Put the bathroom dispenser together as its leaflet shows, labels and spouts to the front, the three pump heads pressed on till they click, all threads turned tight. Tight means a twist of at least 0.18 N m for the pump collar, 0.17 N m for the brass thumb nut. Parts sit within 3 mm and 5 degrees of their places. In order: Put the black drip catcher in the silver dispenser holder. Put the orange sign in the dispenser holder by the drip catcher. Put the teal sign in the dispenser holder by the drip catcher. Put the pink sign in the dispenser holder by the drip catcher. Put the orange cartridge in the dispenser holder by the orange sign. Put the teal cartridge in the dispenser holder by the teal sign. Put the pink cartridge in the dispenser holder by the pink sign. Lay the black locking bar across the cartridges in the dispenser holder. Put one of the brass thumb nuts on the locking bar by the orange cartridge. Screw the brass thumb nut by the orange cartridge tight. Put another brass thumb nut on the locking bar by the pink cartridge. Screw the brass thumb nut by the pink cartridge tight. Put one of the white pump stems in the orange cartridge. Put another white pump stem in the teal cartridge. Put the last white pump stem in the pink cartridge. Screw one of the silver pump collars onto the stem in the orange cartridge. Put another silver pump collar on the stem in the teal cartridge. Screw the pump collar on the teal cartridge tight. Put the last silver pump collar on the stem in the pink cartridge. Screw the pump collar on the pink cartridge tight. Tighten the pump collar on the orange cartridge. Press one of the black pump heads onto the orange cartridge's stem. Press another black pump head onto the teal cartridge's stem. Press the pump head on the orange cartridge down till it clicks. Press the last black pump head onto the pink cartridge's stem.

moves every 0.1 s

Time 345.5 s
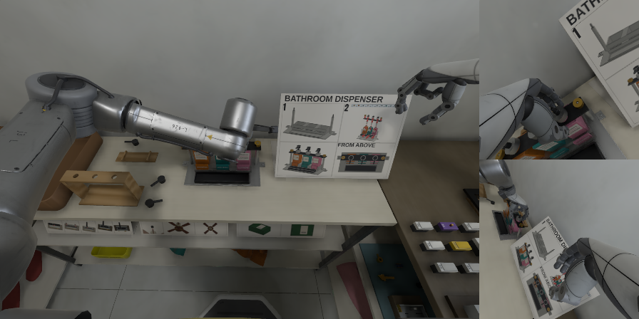C551 R605580353500600500444500583036t514524634i526577636m507577635r489543571e649515250 L503629373500600501500501400041t514474634i526417636m506417636r489457571e418561332 E501551

L507500518i500506499m501510499
L487499523i500499501m500508499
L471499515i500497501m500502500
L469500496m500499500e476496494
L475500479t501493499
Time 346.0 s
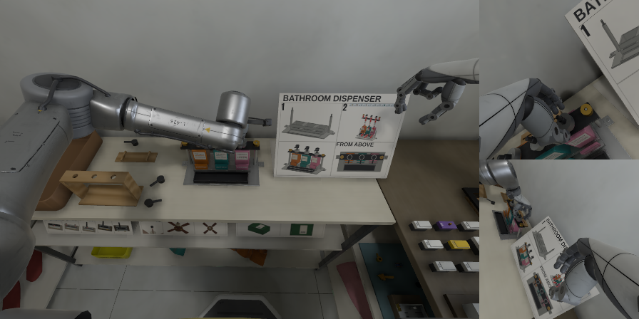C551 R605580353500600500444500583036t514524634i526577636m507577635r489543571e648515251 L499629379500600500499500400038t514479635i526424635m507425635r489457571e412560331 E501551

L494500474t501496499
L513500484
L527500493
L533500495t500501500i501510499
L525500503i500512498e524501506
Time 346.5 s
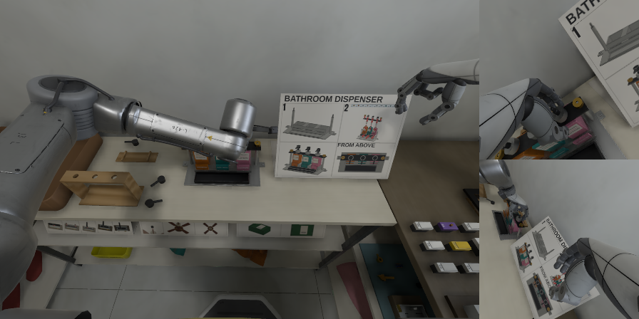C551 R605581353500600500444500583036t514524634i526577636m507577635r489543571e649515250 L503630373500600501500501400042t514475634i526417636m506417637r489457571e418562332 E501551

L507500518m501510498e511498503
L487499524i500499500m500508498e496495500
L472499515m500502500
L469500496m500499500
L475500479t501492500
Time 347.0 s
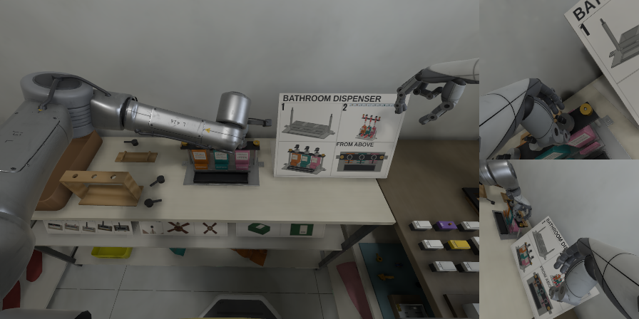C551 R605580353500600500444500583036t514524634i526577636m507577635r489543571e648515251 L499630379500600500499500400039t514479634i526424635m507425635r489457571e412560331 E501551

L493500474t501495500
L514499484t500499500
L528499493e527501508
L534499495i500509499
L525499503i500512499
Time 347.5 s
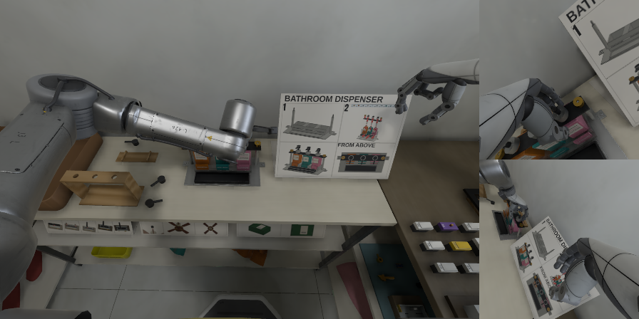C551 R605580353500600499444500583036t514524634i526577636m507577635r489543571e649515250 L505630373500600500500500400042t514475634i526420636m506415637r489457571e418562332 E501551

L509499518m501509498
L489498523i500501500m500508499
L472499515i500498500m500502500e481495496
L475500501i500497500m500499500
L491499491t501493499
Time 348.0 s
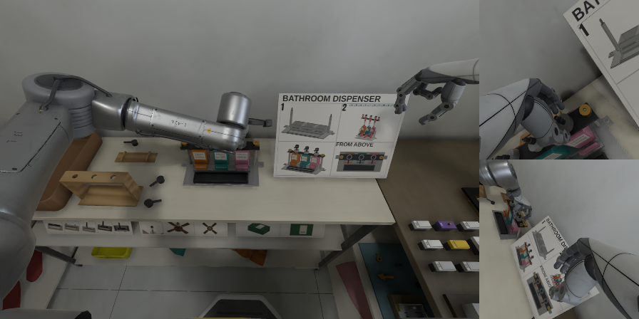C551 R605581353500600500444500583036t514524634i526577636m507577635r489543571e648515251 L500630380500600500499500400040t513481635i526424635m507424635r489457571e413561332 E501551

L506499488t501493499m500499500
L508499492
Lt500499500
L500499498t500501500
hold
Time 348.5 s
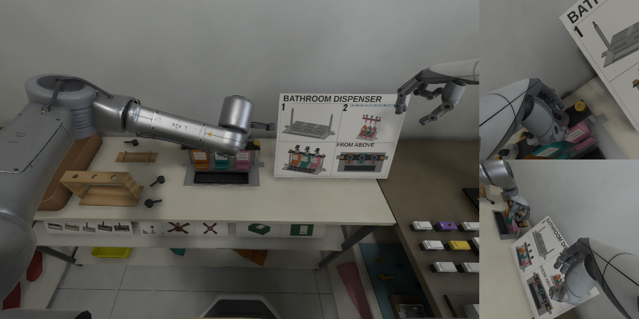C551 R605581353500600500444500583036t514524634i526577636m507577635r489543571e648515251 L502630376500600500499500400035t515474634i526423635m507423635r489457571e415561332 E501551

hold
hold
L499499500
L499499499
L498499499
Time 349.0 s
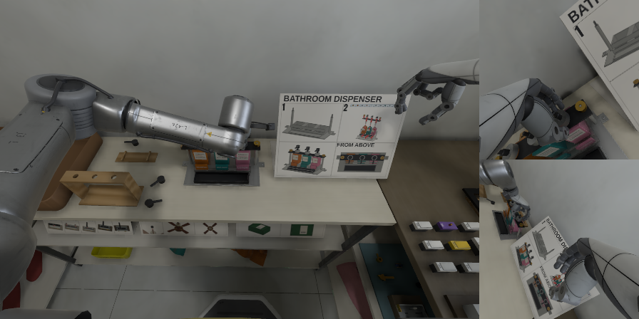C551 R605581353500600500444500583036t514524634i526577636m507577635r489543571e648515251 L502630376500600500499500400036t514475634i526423635m507423635r489457571e415561331 E501551

hold
hold
Li500501500m500501500
Lt501496500i500504500m500504500
Lm500504500
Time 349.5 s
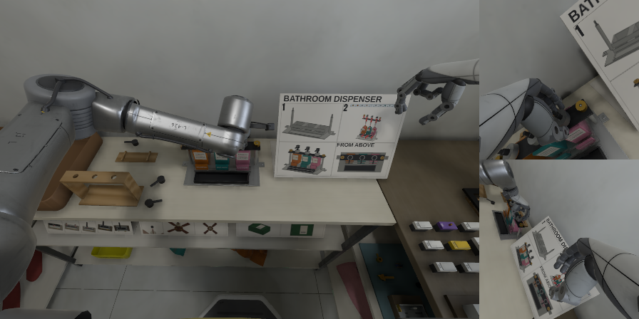C551 R605581353500600500444500583036t514524634i526577636m507577635r489543571e648515251 L502630376500600500499500400034t515474634i526425635m507425635r489457571e415561331 E501551

Li500504500m500504500
Lt500497500i500504500m500504500
Lt500502500i500501500m500499500
Lt501490498i499504499m500505498r500500499
Lt502477493i498510497m499511496r500500497
Lt503468489i498516495m499516494
Lt503470489r500500497
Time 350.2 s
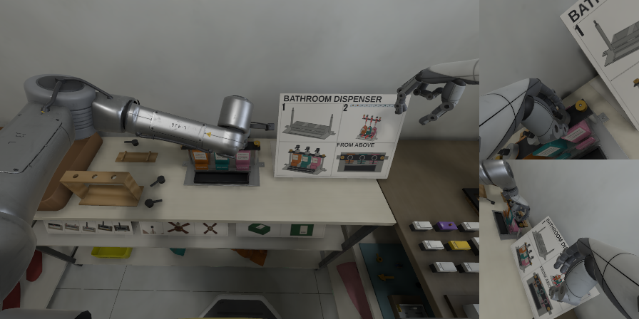C551 R605581353500600500444500583036t514524634i526577636m507577635r489543571e648515251 L502630376500600500499500400025t515470633i526429635m506429635r489457568e415561331 E501551

Lt503469489i498517495m500516494r500500497
Lt502476492i498513496m500512495r500500497
Lt501479494i498512497m500510497r500500497
Lt501479494i498511497r500499497
Lt501480494i498510497r500499497
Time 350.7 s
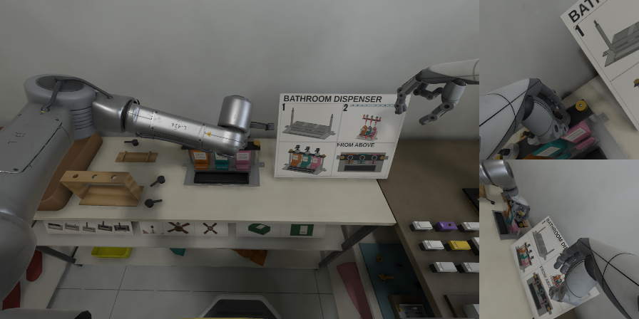C551 R605581353500600500444500583036t514524634i526577636m507577635r489543571e648515251 L502630376500600500499500400025t515470634i526429635m507429635r489456564e415561331 E501551

L500499498t501481494m499509496r500499497
Lt501482494r500499498
Lt501482495
Lt501480494m500510496r500498499
Lt501478494i498511497
Lt501476493i498512497m500511496
L500499499500509500500t502472490i498515496m500514495
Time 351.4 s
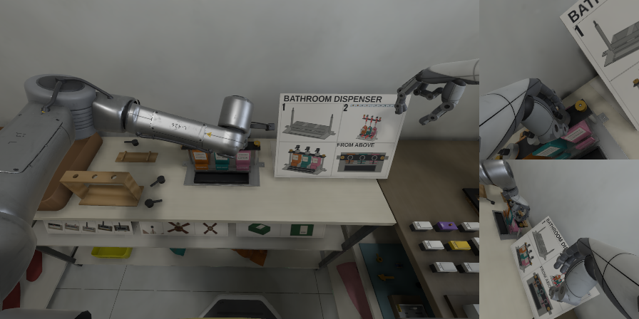C551 R605581353500600500444500583036t514524634i526577636m507577635r489543571e648515251 L502630376500600500497500400025t515470634i525428635m506429635r489453560e415561331 E501551

L500499499500524500500t501473491m500513495
L500499498500535500500t500479493i499512496m500510496e478486495
L500499498500539500500t501477492i498512496m500510496
L500499498500539499500t501476492i498513496m500511496
L500499498500540499500t501474491i498515495m501512495
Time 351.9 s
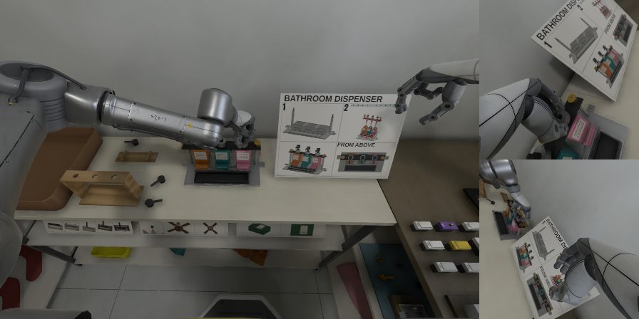C551 R605580353500600500444500583036t514524634i526577636m507577635r489543571e649515251 L502630376499600500438500422024t515469634i525428635m505430635r489453560e406554329 E501551

L500498498500531499500t501474491e498476501
L502498497499516498500t500474491
Lt500475491m501509496
Lt500475492m501507497
Lt500476492
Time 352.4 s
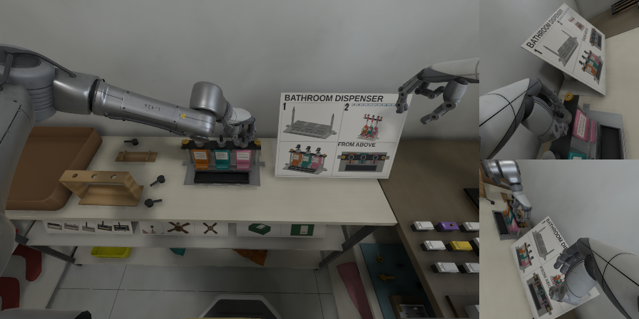C551 R605580353500600500444500583036t514524634i526577636m507577635r489543571e649515250 L502630377500600500423500436023t515469634i526428635m506432634r489453560e405548328 E501551

L503498495500501500500t500488497i499508498m500504499
L502498495t500501500i500501500m500501500
Li500499500m500499500
hold
L501498497t500500499i500499500m501499500
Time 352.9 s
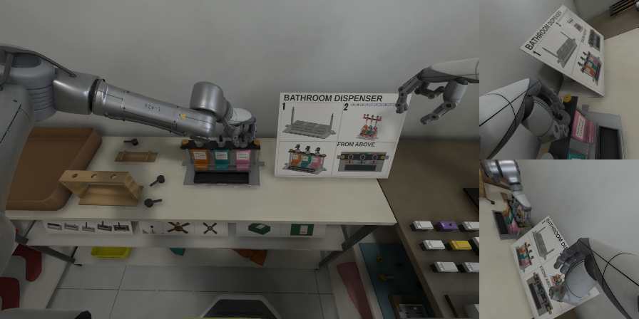C551 R605580353500600500444500583036t514524634i526577636m507577635r489543571e649515250 L502629376500600500423500437028t515472634i526427635m505429635r489453560e404548329 E501551

Lm500500499
L499498499t500503500i500495500m500497499
L498497499t499504500i500497500m501494499r500502505
L498496499m501494500r500503507
L499495499m501497501r500503507
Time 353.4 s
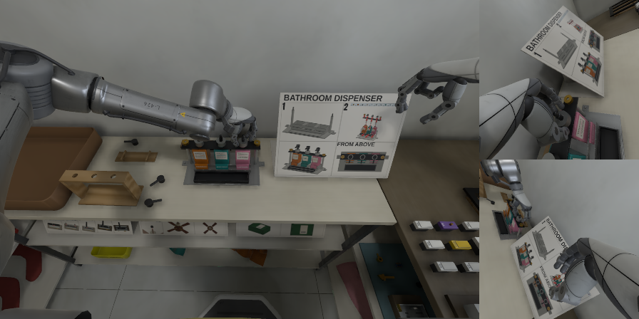C551 R605580353500600500444500583036t514524634i526577636m507577635r489543571e649515251 L502628376500600500423500437037t514476634i526423635m506423634r489455565e404547329 E501551

L499495499t500500501r500501506
hold
hold
Lr500500501
hold
L499493499t500502500i500498500m500497500
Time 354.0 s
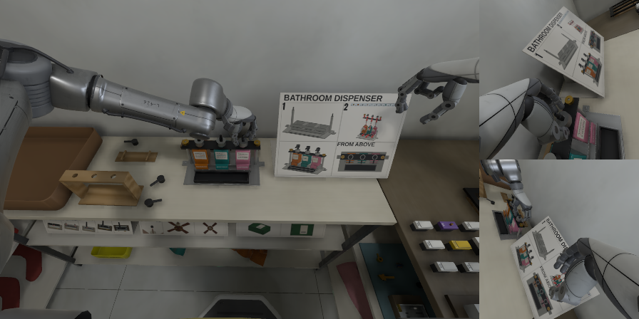C551 R605580353500600500444500583036t514524634i526577636m507577635r489543571e649515251 L502627376500600500423500436037t514476635i526423636m507423635r489457571e404546329 E501551

L499482499
L494472499500498500500i500498500m500498500
L484465498500494500500
L472470499500489500500e479479489
L460483499500484500500e474490486
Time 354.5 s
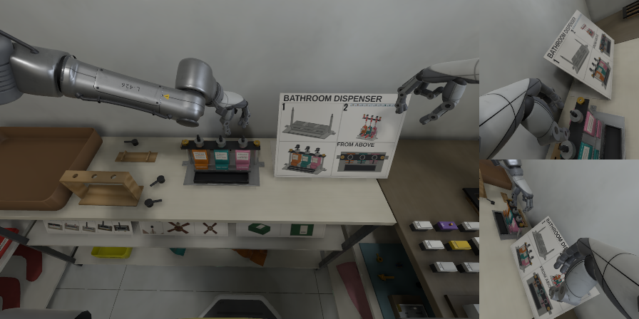C551 R605580353500600500444500583036t514524634i526577636m507577635r489543571e648515251 L493614377500600501431501428042t514478634i526420636m507420635r489457571e398537326 E501551

L452495500499480500500
L450501500499479500500
L452504500500480500500
L454510499500481500500
L462515499500484501500e483509488
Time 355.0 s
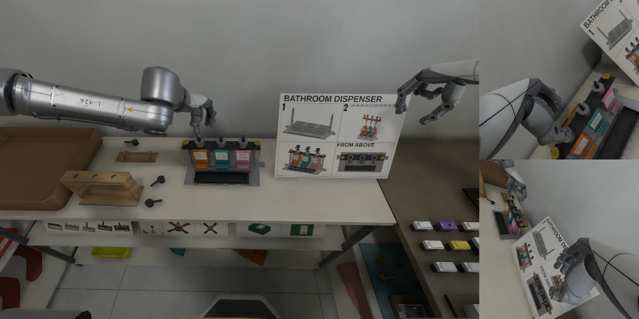C551 R605580353500600500444500583036t514524634i526577636m507577635r489543571e649515251 L471615377501600500459501409042t514478634i526420636m507420635r489457571e382540315 E501551

L476519499500490501500
L489519500
L496518500500499500500
L499515499
L500513498
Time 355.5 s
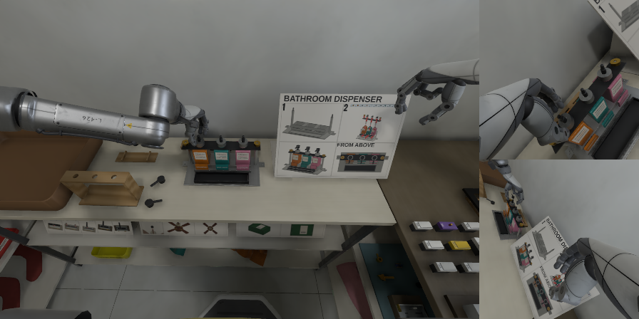C551 R605581353500600500444500583036t514524634i526577636m507577635r489543571e649515251 L464626377500600500468500405042t514478634i526420636m507420635r489457571e379546314 E501551

L499510498
L499509499
L499507499500500500500
L500505499
hold
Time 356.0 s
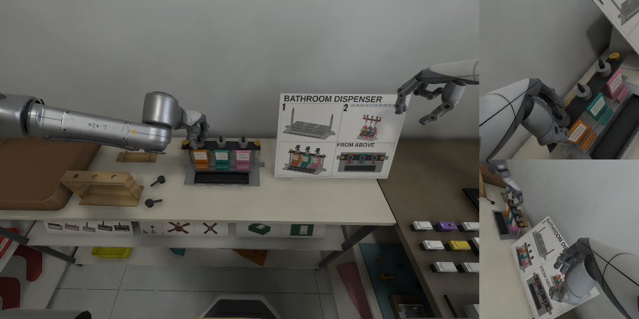C551 R605581353500600500444500583036t514524634i526577636m507577635r489543571e649515251 L464630377500600500468500405042t514478634i526420636m507420635r489457571e380550314 E501551

L499500499
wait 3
Lt501495500i500504500m500504500
Lt501492500i500507500m500507500
Lt501492500i500510500m500510500
Lt501495500i500506500m500505500
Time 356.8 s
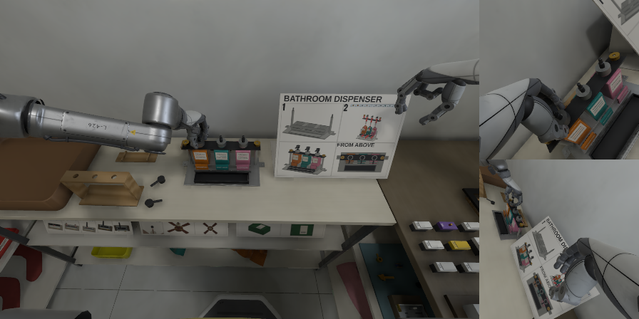C551 R605581353500600500444500583036t514524634i526577636m507577635r489543571e649515251 L464630377500600500468500405029t515472635i526427636m507427636r489457571e380550314 E501551

Lt500500499i500506500
Lt501487496i499506498m500505497r500500499
Lt503474492i498511496m499511495r500500497
Lt504465487i497516494m499515493
Lt504467487r500500497
Lt503467487i497517494m500515494r500500497
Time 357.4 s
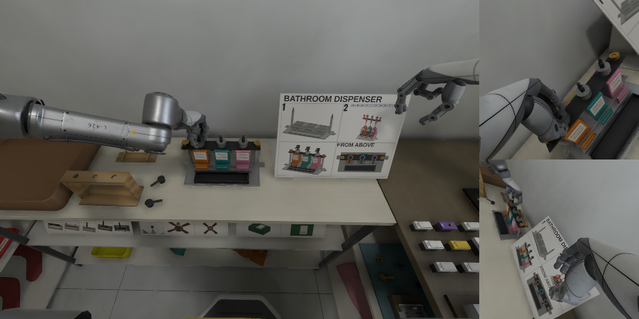C551 R605581353500600500444500583036t514524634i526577636m507577635r489543571e649515251 L464630377500600500468500405024t515469634i526429635m506429635r489457568e380550314 E501551

Lt503468487r500500497
Lt503468487r500500497
Lt503468487r500499497
L500499499500508500500t503470489i498516495r500499497
L500499499500524500500t503470489m499514495r500499497e498484499
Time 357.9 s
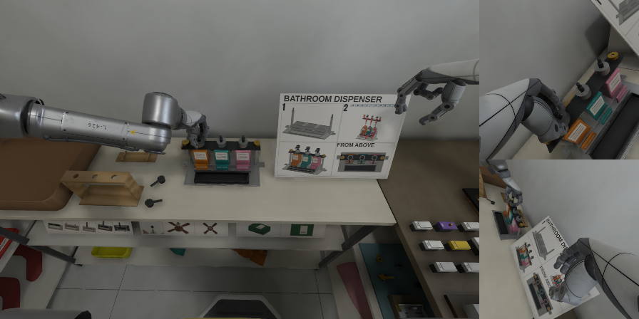C551 R605581353500600500444500583036t514524634i526577636m507577635r489543571e649515251 L464630377500600500463500407024t515469634i526429635m507429635r489456563e380550314 E501551

L500499498500535500500t502471489i498515495r500499498
L500499497500539500500t502471489m500513495
L500499498500534499500t502473490r500498499
L502499497499524499500t501474491i498518495m502511496e524460513
L503499495499517500500t501473490i498519494m501509496
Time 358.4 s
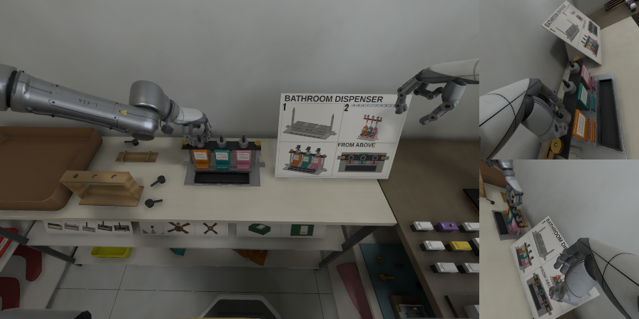C551 R605580353500600499444500583036t514524634i526577636m507577635r489543571e649515250 L464630377500600500419500442023t515469634i526428636m505431634r489453560e385533316 E501551

L503499495500514500500t501472490i498518494m501510496e540456517
L505501494499514499500t501473491i498517495e566443523
L502498498500513500500t501473491i498516495e570449521
L500498498500511501500t501472490i498514496e545473512
L501498496500507501500t501472490m501510496
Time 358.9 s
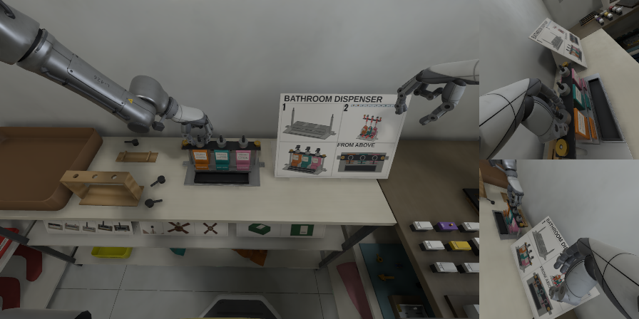C551 R605581353500600500444500583036t514524634i526577636m507577635r489543571e649515250 L464630377501600501408501460024t515470634i527429636m506431635r489453560e405513323 E501551

L500499495t501473491m501508496
Lt501474491
Lt500475491
Lt500485496i498509497m500505498
L501499497t500498500i500502500m500501500
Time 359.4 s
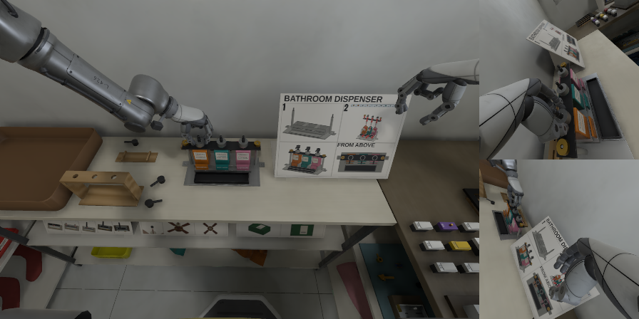C551 R605580353500600500444500583036t514524634i526577636m507577635r489543571e649515250 L464630377500600501407500463024t515469634i526428636m506431635r489453560e406513323 E501551

Lt500501500i500499500m500499500
hold
L500499497t500500499i500499500m500499500
Li500499500
L499498498t500503500i500496500m500497500
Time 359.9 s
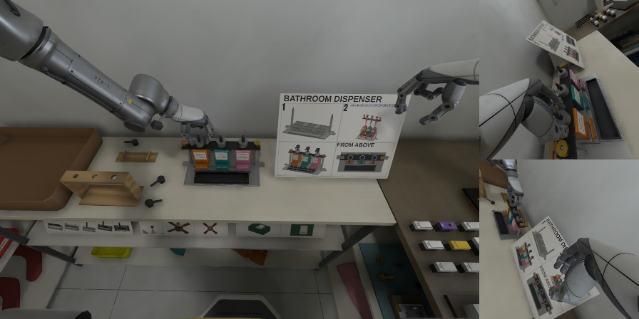C551 R605580353500600500444500583036t514524634i526577636m507577635r489543571e649515251 L464630377500600500407500464029t515473634i527427636m506428635r489453560e407512324 E501551

L499497499t499505500i500495500m501494500r500502504
L499496499t499504500m501494499r500501505
L499495498t500501500i499499500m501497500r500501506
L499495498r500501506
Lr500501505
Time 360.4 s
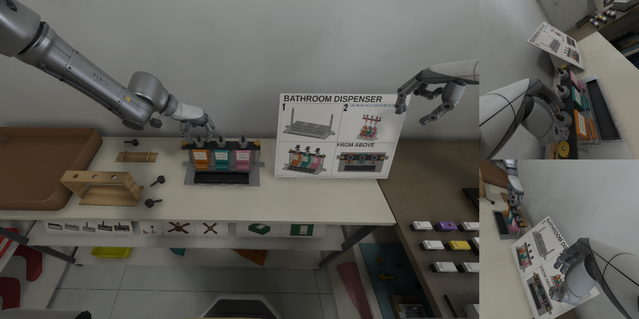C551 R605581353500600500444500583036t514524634i526577636m507577635r489543571e649515251 L464628377500600500407500464038t514476634i526422636m507422635r489455567e408510323 E501551

Lr500501504
Lr500501502
hold
L499495499t500501500i500499499m500499500e501499500
L499483499e496494496
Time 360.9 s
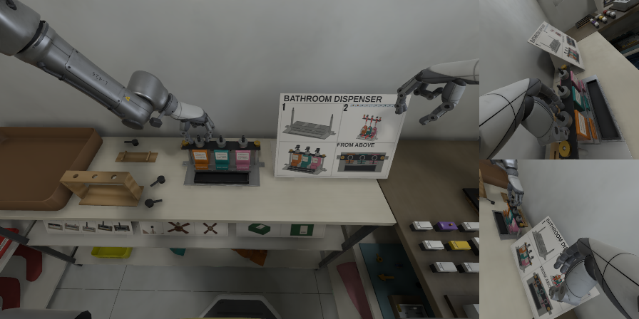C551 R605581353500600500444500583036t514524634i526577636m507577635r489543571e649515251 L464628377500600500407500464038t514476634i526422636m507422635r489456571e407510323 E501551

L497470497500497500500i500499500e491485489
L490459493500491500500e485475481
L483462489500483499500e471480474
L476482486499476499500e447510472
L471505483499471500500e433543473
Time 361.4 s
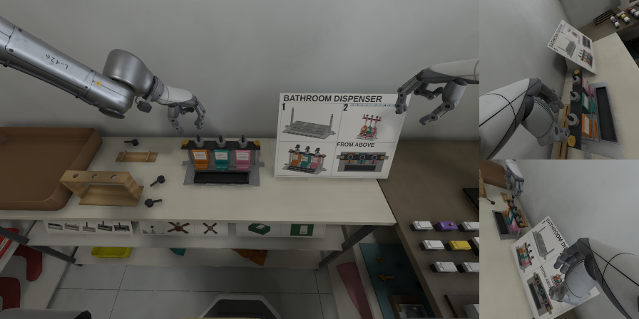C551 R605580353500600500444500583036t514524634i526577636m507577635r489543571e648515251 L458611373500600500418500443039t514477634i526421636m507421635r489457571e390504311 E501551

L467519484500469500500
L467524485501468500500
L468525484500468500500
L470525483500468500500e478535485
L471527482501468500500e486529490
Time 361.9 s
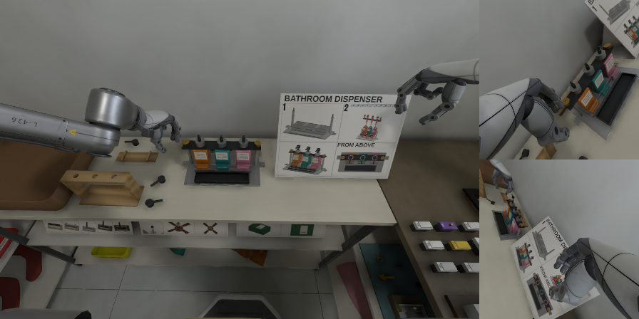C551 R605580353500600500444500583036t514524634i526577636m507577635r489543571e649515251 L441623365500600500465500406039t514477634i526421636m507421635r489457571e367530298 E501551

L471531483501470500500
L473540485500473500500
L478545488499477500500
L485544491500484500500
L492537494500491501500e506526508
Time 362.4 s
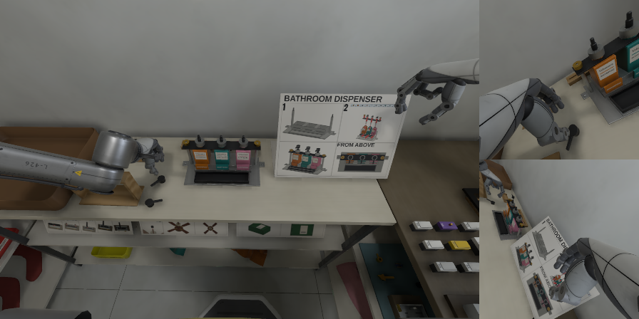C551 R605580353500600500444500583036t514524634i526577636m507577635r489543571e649515251 L429644358501600500510500401039t514477634i526421636m507421635r489457571e364547296 E501551

L496526496500495501500e507517509
Re499501503 L499516497
L499507498
hold
hold
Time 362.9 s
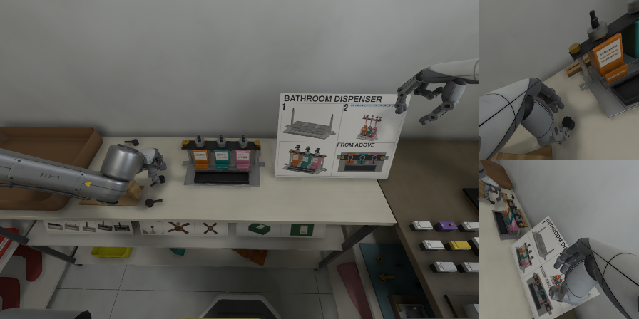C551 R605580353500600500444500583036t514524634i526577636m507577635r489543571e649515251 L427652358500600500515500401039t514477634i526421636m507421635r489457571e365551298 E501551

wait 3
L500500499
hold
hold
L500505499
L500512498
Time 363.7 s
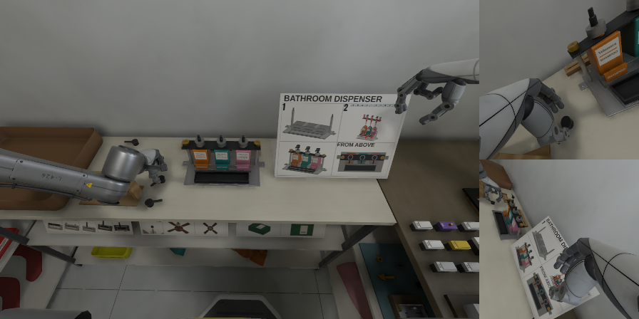C551 R605580353500600500444500583036t514524634i526577636m507577635r489543571e649515251 L427653358500600500514500401039t514477634i526421636m507421635r489457571e365552299 E501551

L500513498
L499511498
L499509498
L499507499
L500504499
